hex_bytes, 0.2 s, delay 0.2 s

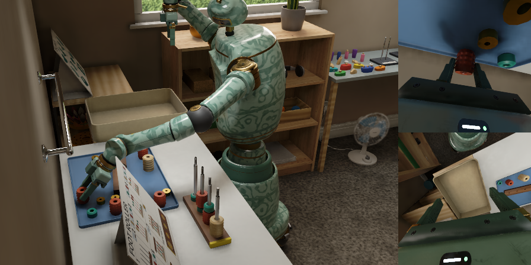R -119 522 1848, -1 100 0, 16 0 -99, 110. L -396 888 1210, -62 74 -24, 36 0 -93, 43. Base. Camera 933, 0 47 88, 100 -1 0

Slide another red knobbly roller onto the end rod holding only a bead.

80080080080080080000087084C621800800800B40800800800
